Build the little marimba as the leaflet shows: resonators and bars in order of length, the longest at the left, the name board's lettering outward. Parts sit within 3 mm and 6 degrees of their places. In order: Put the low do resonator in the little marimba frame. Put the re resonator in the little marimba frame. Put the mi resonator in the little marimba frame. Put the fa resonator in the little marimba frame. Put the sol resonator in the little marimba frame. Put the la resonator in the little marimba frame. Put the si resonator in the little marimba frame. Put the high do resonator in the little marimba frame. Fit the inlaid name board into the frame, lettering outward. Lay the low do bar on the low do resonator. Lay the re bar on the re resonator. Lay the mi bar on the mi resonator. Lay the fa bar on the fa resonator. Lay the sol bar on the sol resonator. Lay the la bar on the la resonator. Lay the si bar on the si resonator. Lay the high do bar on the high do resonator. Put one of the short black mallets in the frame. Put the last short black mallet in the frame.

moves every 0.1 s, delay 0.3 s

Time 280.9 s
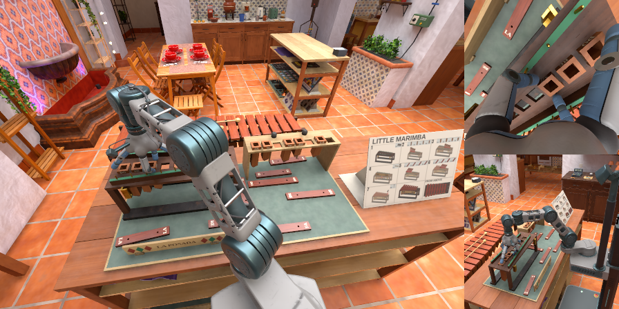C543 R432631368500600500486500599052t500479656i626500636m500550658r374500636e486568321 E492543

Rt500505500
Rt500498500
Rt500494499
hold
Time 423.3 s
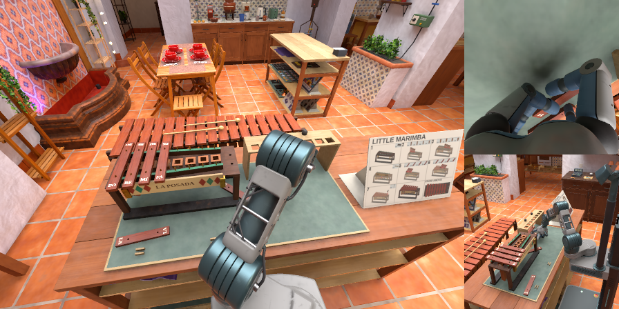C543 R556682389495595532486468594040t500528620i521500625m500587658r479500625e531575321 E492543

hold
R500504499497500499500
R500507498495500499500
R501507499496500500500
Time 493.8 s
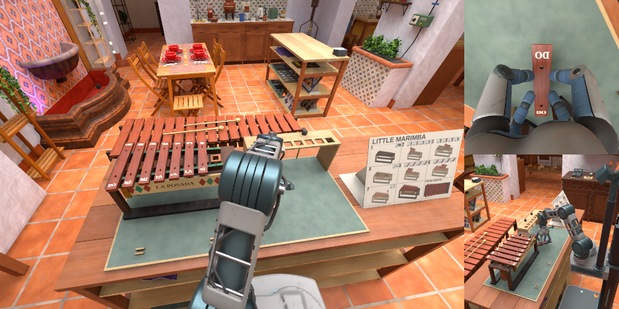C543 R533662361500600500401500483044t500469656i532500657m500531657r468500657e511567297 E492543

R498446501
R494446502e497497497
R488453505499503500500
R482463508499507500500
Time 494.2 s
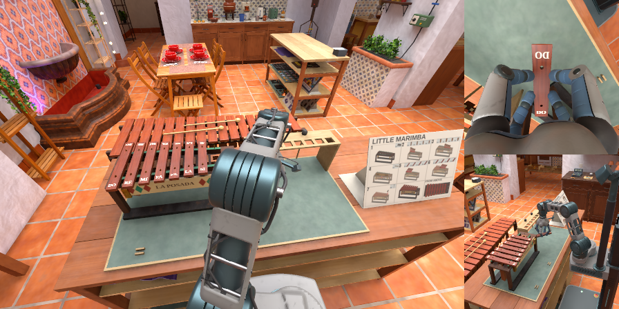C543 R533639361500600500401500483044t500469656i532500657m500531657r468500657e509562293 E492543

R477475511500512500500
R473484511500516500500
R471490511500518500500
R468495514500519500500
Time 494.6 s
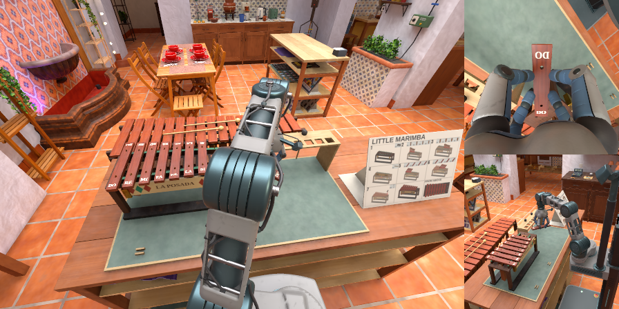C543 R527621363500600500400500490044t500469656i532500657m500531657r468500657e506562294 E492543

R466498515499519500500
R465499514500519500500
R464499515500519500500
R463499515500518500500
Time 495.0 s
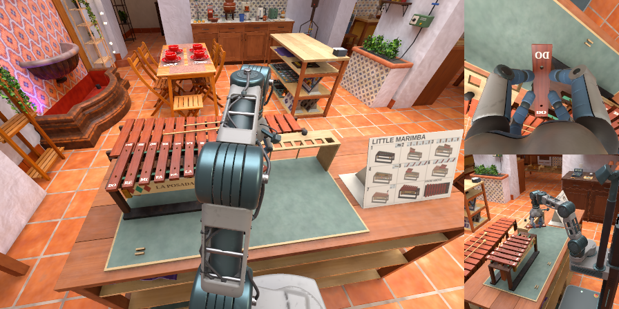C543 R514618368500600500401500517044t500469656i532500657m500531657r468500657e502561298 E492543

R464500515500518501500
R466499515500518501500
R471501511500514500500
R482506508500509500500i471501486r528501487
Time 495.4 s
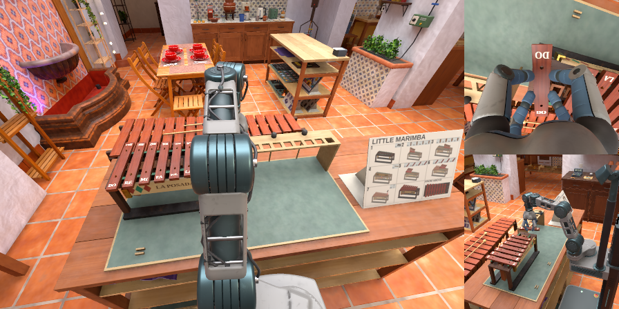C543 R499618374501600500410501543044t500469656i532500657m500531657r468500657e498561304 E492543

R491506505i471501486r528501487
R495502501501501500500i471501486r528501487
Ri471501486r528501487
Rt500517493i471501486r528501487
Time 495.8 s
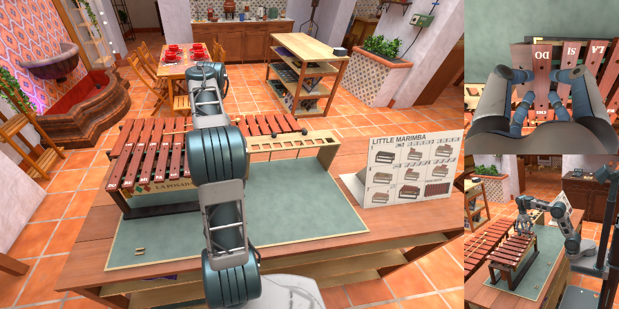C543 R488620378500600499419501559044t500469656i532500657m500531657r468500657e495564309 E492543

R501499500500500501500i471501486r528501487
Ri471502485r528502486
Ri471502485r528502486
Ri471502485r528502486
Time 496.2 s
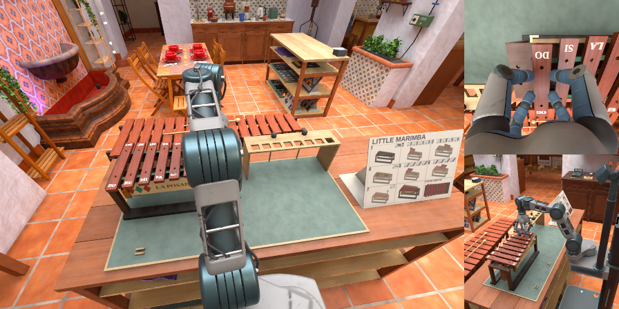C543 R488620379500600500420500560044t500469656i532500657m500531657r468500657e494564309 E492543

Ri471502486r528502487
Ri471502486r528502487
R500502500i471502485r528502486
R500505499i471502485r528502486
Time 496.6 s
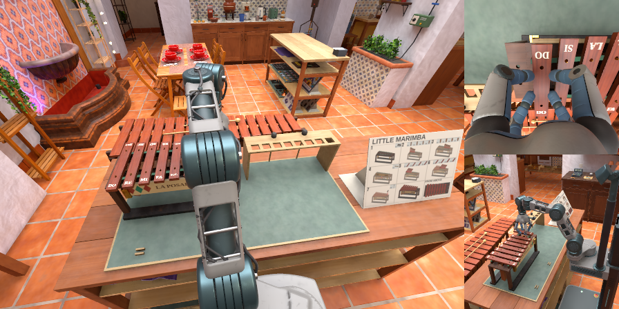C543 R488620379500600500420500560044t500469656i532500657m500531657r468500657e494565309 E492543

R499508499i471502485r528502486
R499510499i471502485r528502486
R501509500i471502485r528502486
R501505500i471502485r528502486
Ri471502485r528502486
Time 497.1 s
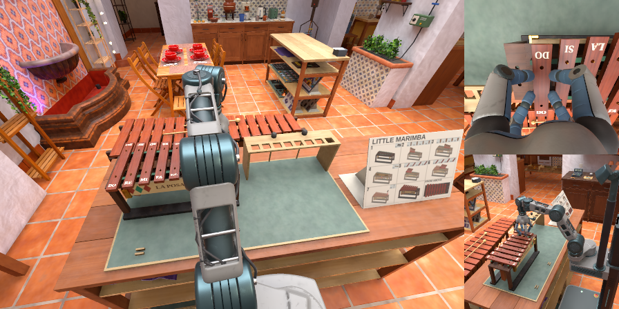C543 R488623378500600500420500560044t500469656i532500657m500531657r468500657e492568309 E492543

Ri471502485r528502486
Ri471502485r528502486
Rt500513495i478502490m500477490r522502491
Rt500504498i492501497m500492497r508501497
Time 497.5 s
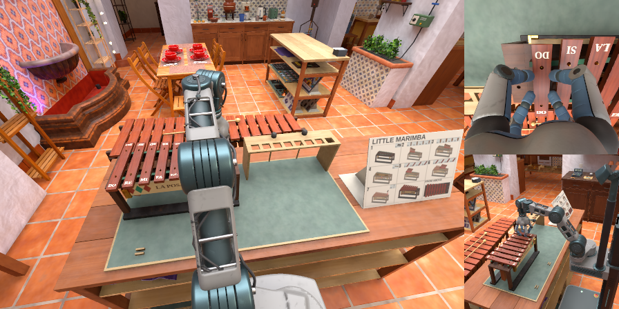C543 R488625378500600500420500560045t500468656i532500657m500532657r468500657e492569309 E492543

Rt500499500i501500500m500501500r499500500
Rt500497500i503500500m500503500r497500500
Rt500496500i504500500m500504500r496500500
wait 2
Ri502500500
Ri502500500
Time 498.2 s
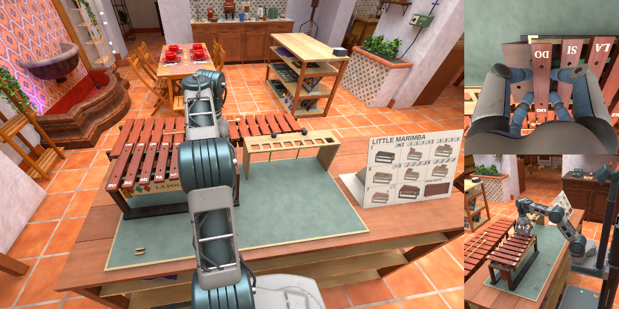C543 R488625378500600500420500560053t500464657i535500657m500535657r463500657e492569309 E492543

hold
R500499500i502500500
R500498500m500502500
R500497500i502500501m500501500
hold
Rm500501500
Rt500499500
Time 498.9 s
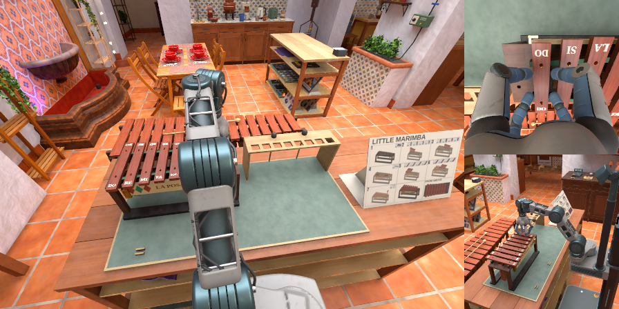C543 R488624378500600500420500560055t500463657i537500657m500537657r463500657e492568309 E492543

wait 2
R504491503t500508501i496500500m500491501r504500501
R509484507
R521487513t500503500i495500500m500496500r504500500
R530494518t500503500i495500500m500497500r506500500
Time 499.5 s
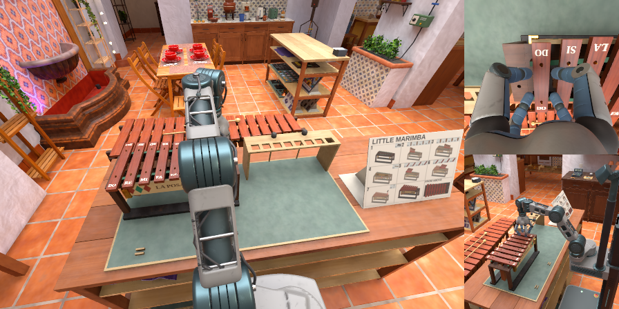C543 R488622379500600500420500559053t500464657i537500657m500536657r463500657e493567309 E492543

R537497523i495500500
R541499528t500502500i498500499m500496499r503500499e528498526
R544499530500500500500t500508497i488500496m500487495r512500495e533498529
R545499529t500500501i499500500m500499500r501500500e535500528
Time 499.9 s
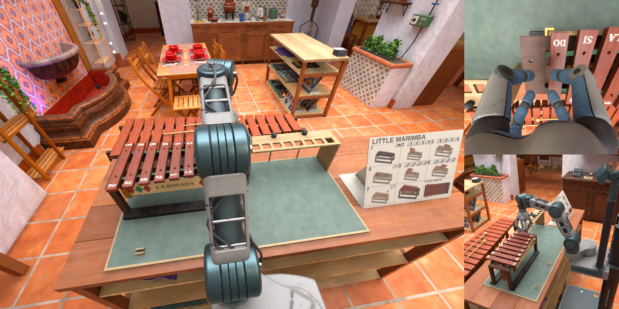C543 R500619386500600500420500559041t500470657i531500657m500530658r470500658e502563315 E492543

R545498528t500498501m500503501r498500501e537502527
R544498528i504500502e536504528
R545498529e532510530
R544498530e528515532
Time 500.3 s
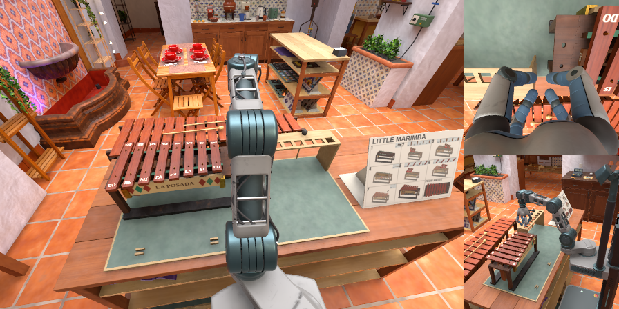C543 R518619398500600500419500559034t500472657i527500656m500526656r474500656e517563327 E492543

R544499529e527519533
R542501528
R537505524
R529510519
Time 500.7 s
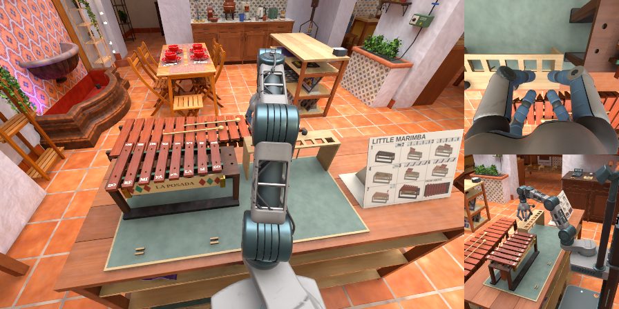C543 R537619410500600500420500559039t500471658i529500657m500529657r471500657e530568340 E492543

R518516512
R509520506
R503514502
hold
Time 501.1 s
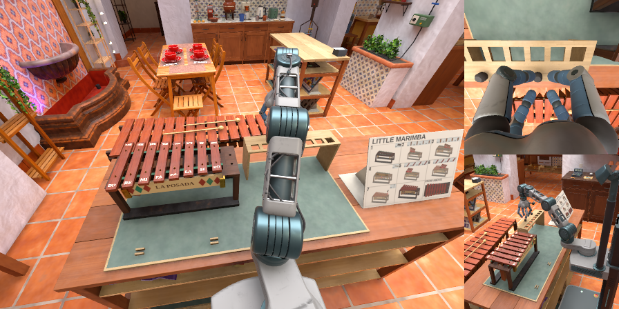C543 R549623418500600500420500559039t500471658i529500657m500529657r471500657e538576350 E492543

hold
hold
hold
R500507500
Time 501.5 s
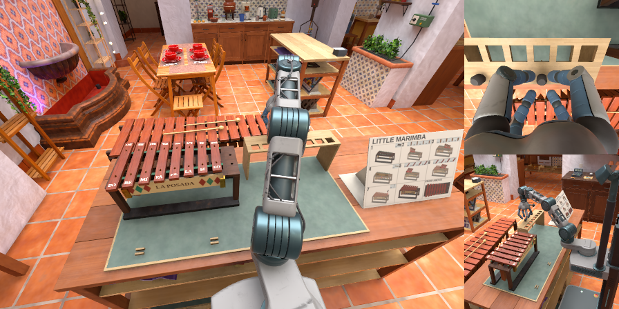C543 R550627419500600500420500560039t500471658i529500657m500529657r471500657e538575349 E492543

R500513500
R500515500
R500513500
R500508499
Re501504500
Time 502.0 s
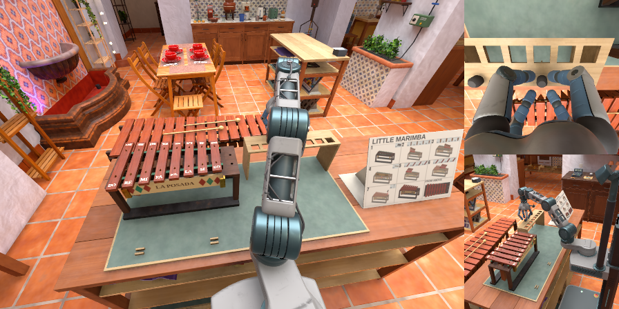C543 R550630419500600500420500559039t500471658i529500657m500529657r471500657e537575349 E492543

Re502505501
Re502505501
Re503505501
hold
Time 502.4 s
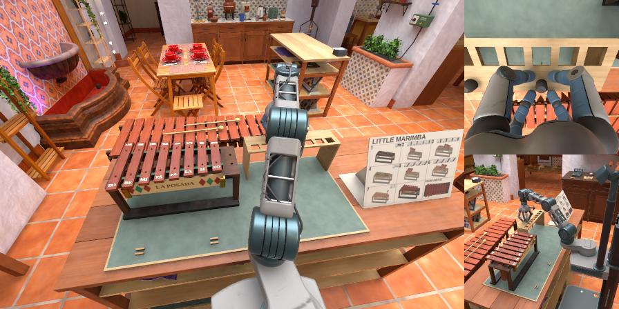C543 R550633419500600500420500559039t500471658i529500657m500529657r471500657e537575348 E492543

hold
Rt500506500i495500500m500496500r504500500
hold
Rt500506500m500496500r504500500
Rt500506500i495500500m500496500r504500500
Rt500506500i495500500m500496500r504500500
Rt500506499m500496500r504500500
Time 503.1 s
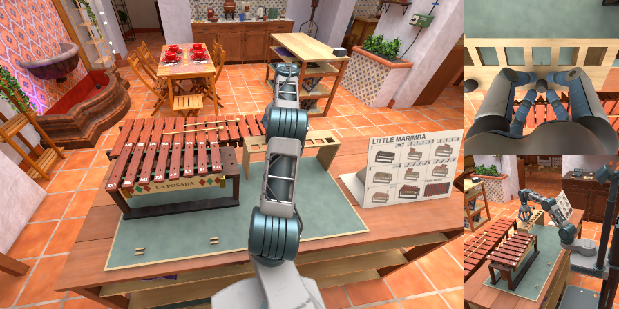C543 R550633419500600500420500560030t500476658i525500657m500525657r475500657e537575348 E492543

Rt500506499i495500500m500496500r504500500
Rt500501500i495500500m500501500r504500500
Rt500501500i499500500m500499500r501500500
Rt500508496i489500494m500487494r511500495
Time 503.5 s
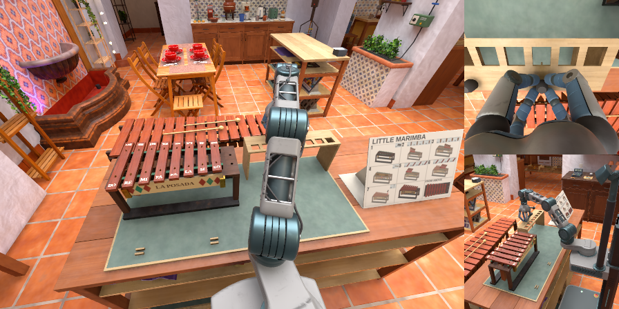C543 R550633419500600500420500560021t500482658i520500657m500522658r479500657e537575348 E492543

Rt500515492i479500488m500476488r521500488
Rt500520488i472500482m500470482r529500482
hold
Rr527500483
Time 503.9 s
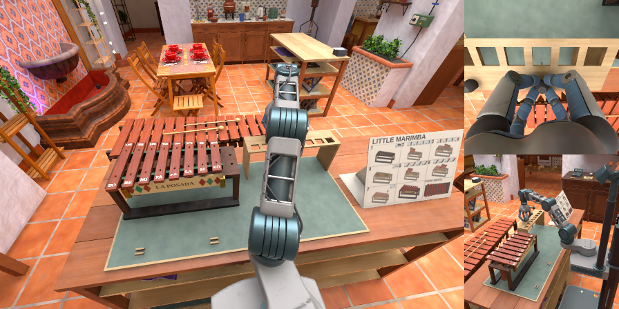C543 R550633419500600500420500559019t500483657i518500657m500521657r480500657e537575348 E492543

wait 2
R500494500e506498500
R500482501e513495501
R501471500e516496502
R501462500e514503507
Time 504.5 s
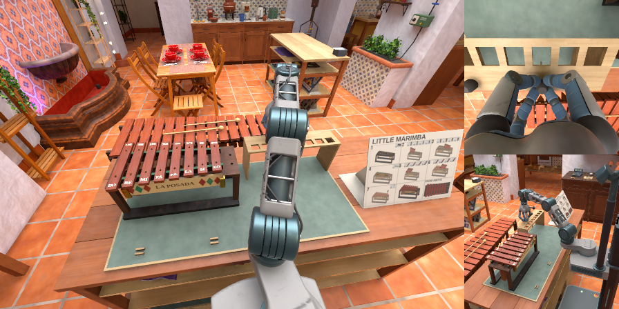C543 R550633419500600500420500559017t500484657i517500657m500521657r481500657e538575348 E492543

R500456498501500500500
R499454495503500500500
R499454491506500500500
R499454487508500500500
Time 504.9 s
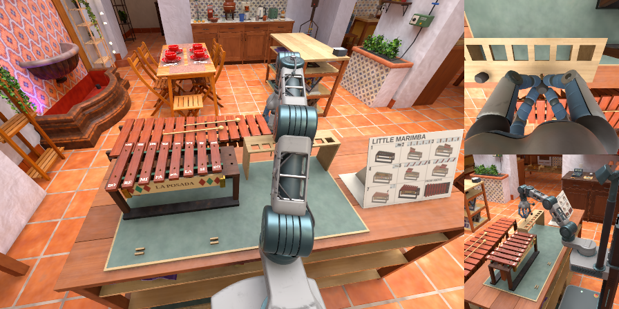C543 R550619419500600500420500560017t500484657i517500657m500521657r481500657e543575350 E492543

R498456485508500500500
R496463485507500500500
R492473487505500500500
R483484486501500500500
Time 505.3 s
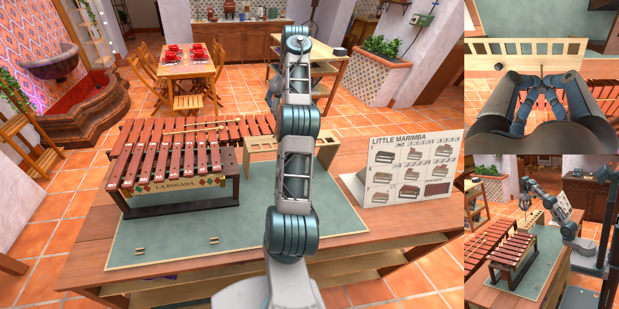C543 R550600415501600510420495559017t500484657i517500657m500521657r481500657e544571346 E492543

R472493485498500500500
R462497482496500501500
R455498478495500501500
R452499476495500501500
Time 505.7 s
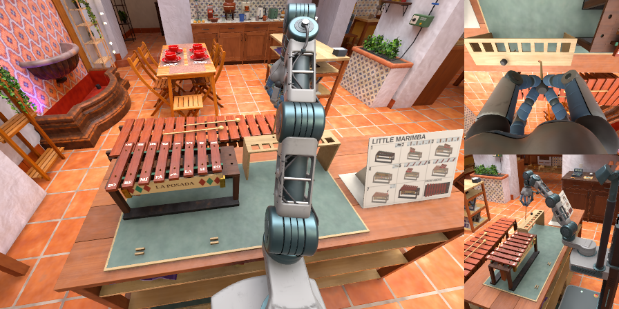C543 R544589409500599515420491559017t500484657i517500657m500521657r481500656e539566340 E492543

R452500476495500501500
R453500476496500501500
R454500477496500500500
R458499478497500500500
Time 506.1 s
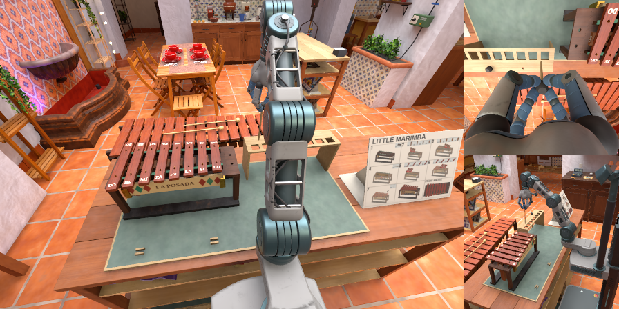C543 R526589400499600509420494560017t500484657i517500657m500521657r481500656e530563333 E492543

R464501481497500500500
R475507489497500500500
R486510497496500500500
R494507501
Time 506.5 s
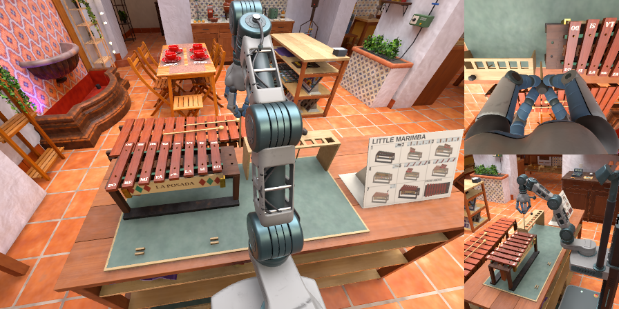C543 R507589390499600504420497560017t500484657i517500657m500521657r481500656e521561327 E492543

hold
R500500500500499500500
R501500500
Rt500517490m500470482
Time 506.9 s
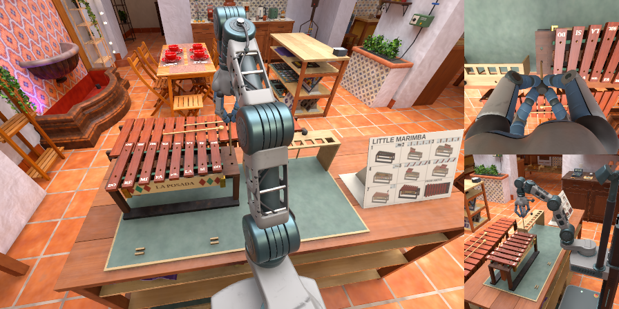C543 R501592388500600500420500560017t500484657i517500657m500521657r481500656e519561327 E492543

hold
hold
R500502501
R499504501
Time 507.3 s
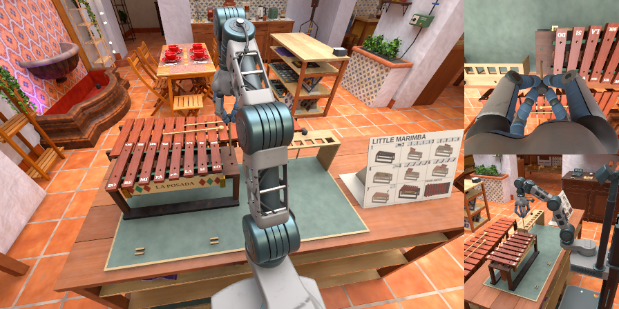C543 R502592388500600500420500559017t500484657i517500657m500521657r481500656e519561327 E492543

R499506500
R499507500
R500505500
hold
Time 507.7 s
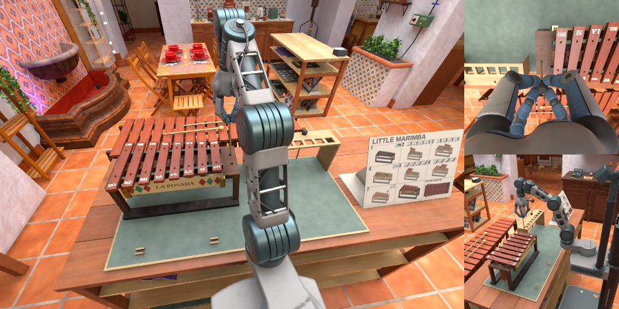C543 R501593388500600500420500559017t500484657i517500657m500521657r481500656e519561327 E492543

hold
R500513500
R501527499
R501537499
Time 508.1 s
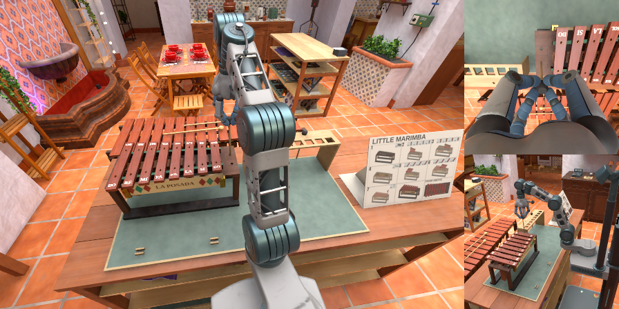C543 R501595388500600500420500559017t500484657i517500657m500521657r481500656e520561326 E492543

R501542499
R501545499
R501544499
R501540499
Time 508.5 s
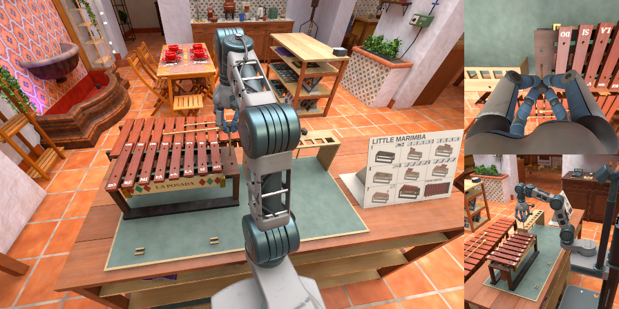C543 R501607388500600500420500559017t500484656i517500657m500521657r481500656e521558321 E492543

R501535499
R501526499
R501517500
R501508500
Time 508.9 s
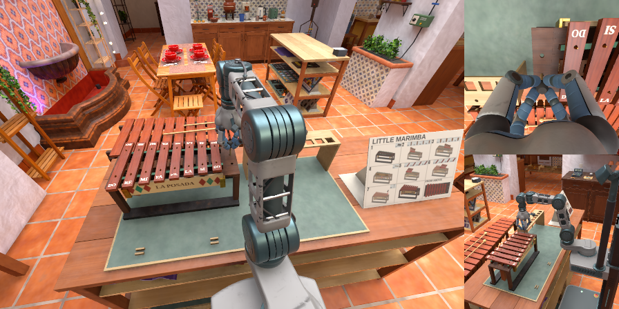C543 R502625388500600500420500559017t500484656i517500657m500521657r481500656e522558319 E492543

hold
R500500500
hold
hold
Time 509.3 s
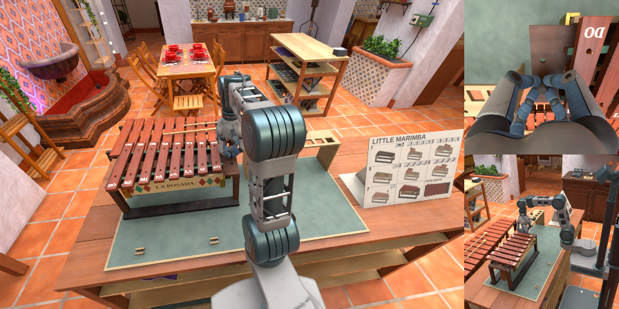C543 R502632388500600500420500559017t500484656i517500657m500521657r481500656e522558319 E492543

Rt500509496i486500493m500484492r514500493
Rt500501500i501500500m500501500r501500500
Rt500498500i502500500m500502500r498500500
Rt500496500i504500500m500504500r496500500
Rt500491500i507500500m500507500r492500500
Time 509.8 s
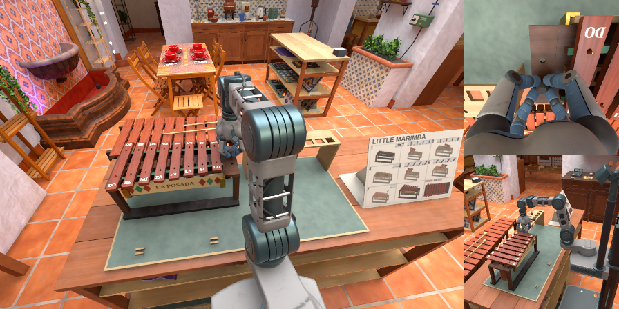C543 R502632388500600500420500559019t500484657i518500657m500521657r480500657e522558319 E492543

Rt500490500i507500500m500507500r492500500
Rt500494500m500502500r496500500
hold
hold
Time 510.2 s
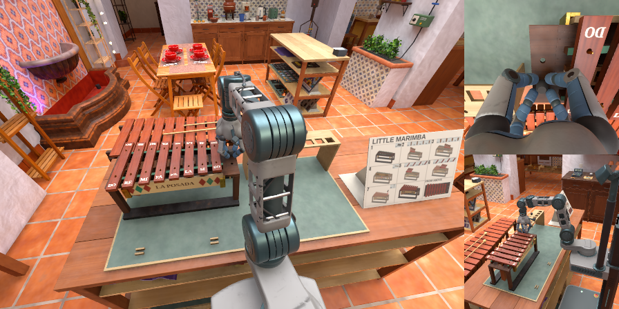C543 R502632388500600500420500559034t500475657i525500657m500528658r473500657e522558319 E492543

hold
hold
R500487500t500498500i502500500m500501500r499500500
R501474500
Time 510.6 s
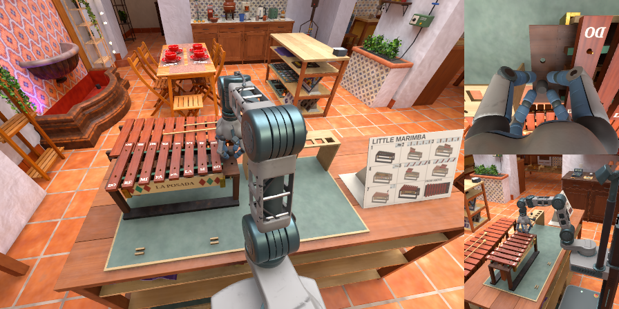C543 R502632388500600500420500559036t500473657i527500657m500528657r472500657e522558319 E492543

R506469502
R512474505m500501500
R524484511
R535494515
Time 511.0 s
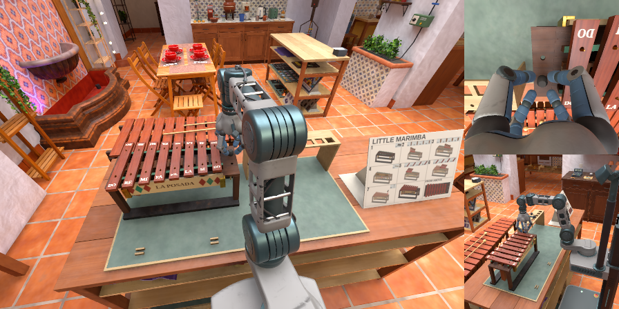C543 R503623388500600500420500559038t500471657i529500657m500528657r471500657e522558319 E492543

R544499519
R548500521
R550500521
R550500521
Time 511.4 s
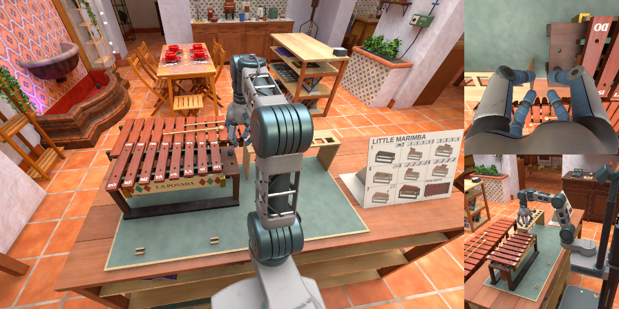C543 R516619394500600500420500559039t500471657i529500657m500529658r471500657e528559323 E492543

R550500522
R550500522
R550500522
R549499522
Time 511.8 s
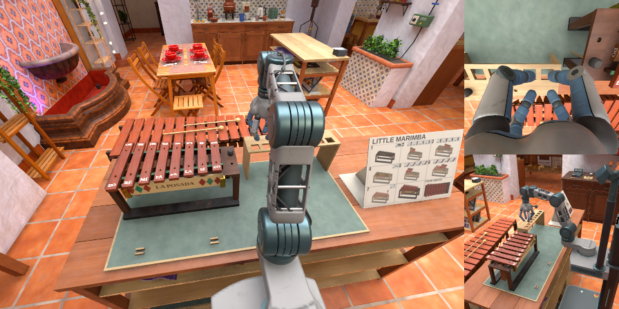C543 R538619403500600500420500559039t500471657i529500657m500529658r471500657e537562332 E492543

R549499522
R549500521
R550501521502501499500
R549501520503501499500
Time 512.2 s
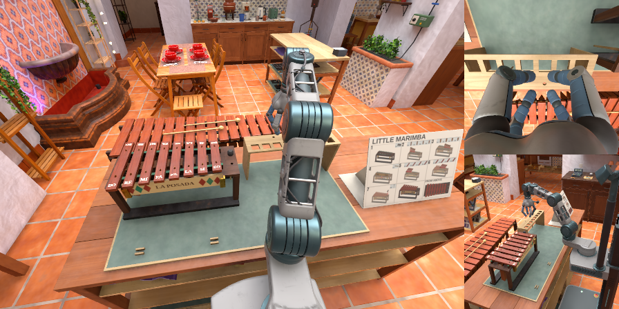C543 R559619413500600499420500559039t500471657i529500657m500529658r471500657e548569343 E492543

R544505516504500498500
R536510513505500498500e524513505
R522515509503500499500
R511519506500500500500
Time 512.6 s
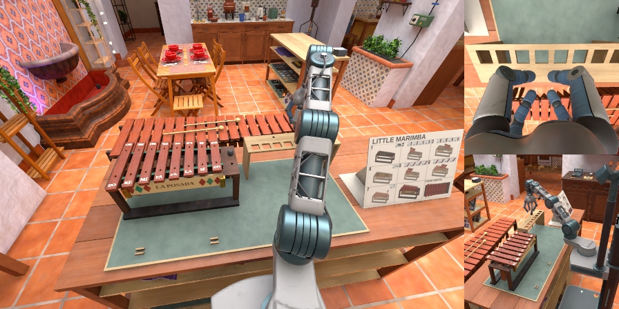C543 R579620421501600503420499560039t500471657i529500657m500529658r471500657e561582354 E492543

R504515505
hold
hold
hold
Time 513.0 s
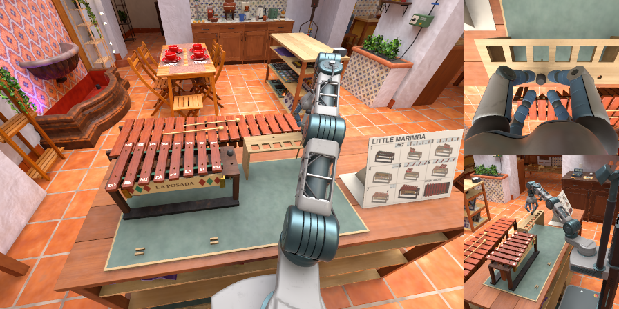C543 R585627424501600504420499560039t500471657i529500657m500529658r471500657e566585355 E492543

hold
R500506501499500500500
R500513501498500501500
R500516501497500501500
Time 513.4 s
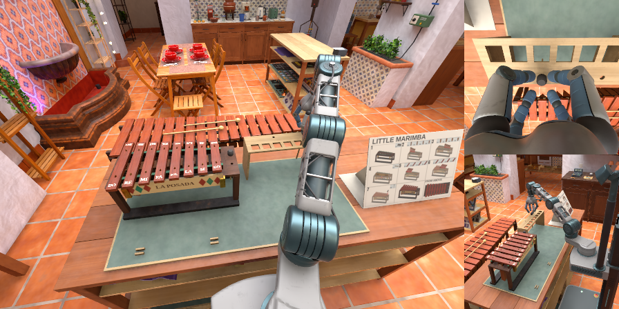C543 R585627424501600504420498560039t500471657i529500657m500529657r471500657e566585355 E492543

R500514501
R501508500499500500500
hold
R500500500
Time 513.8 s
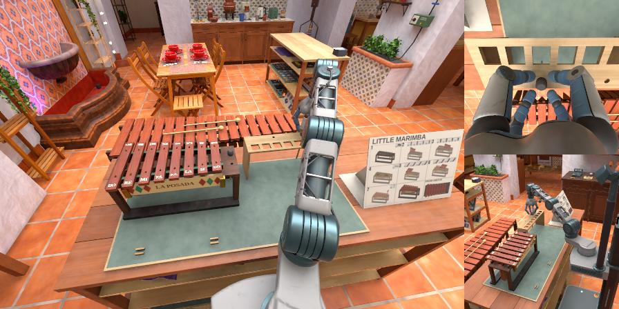C543 R585632424500600501420500560039t500471657i529500657m500529658r471500657e566587356 E492543

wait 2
Rt500504500i496500500m500495500r504500500
hold
Rt500504500i496500500m500495500r504500500
Rt500504500i496500500m500495500r504500500
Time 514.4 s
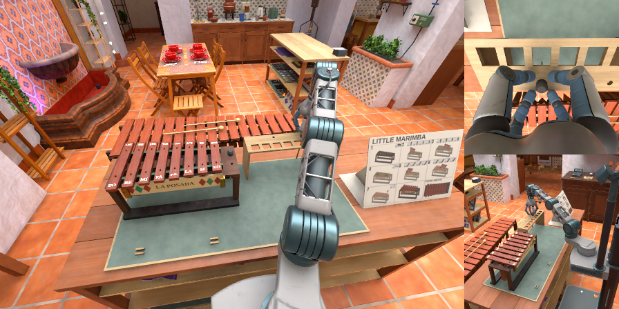C543 R585633424500600501420500560039t500471657i529500657m500529657r471500657e566587357 E492543

Rt500504500i496500500m500495500r504500500
Rt500504500i496500500m500495500r504500500
Rt500504500i496500500m500495500r504500500
Rt500504500i496500500m500495500r504500500
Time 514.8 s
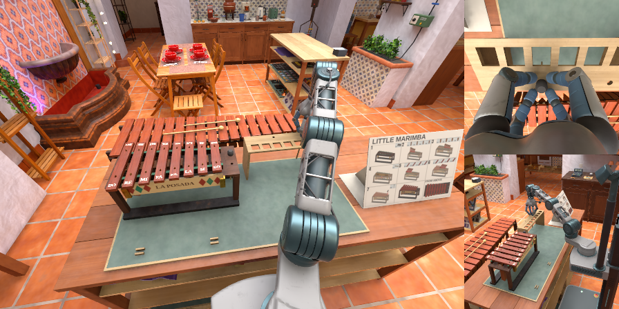C543 R585633424500600501420500560027t500477657i524500657m500523658r476500657e566587357 E492543

Rt500499500i496500500m500500499r505500500
Rt500501500i499500500m500497499r501500500
Rt500509496i489500494m500486493r511500494
Rt500516492i479500488m500475487r522500487
Rt500520489i472500482m500469481r529500482
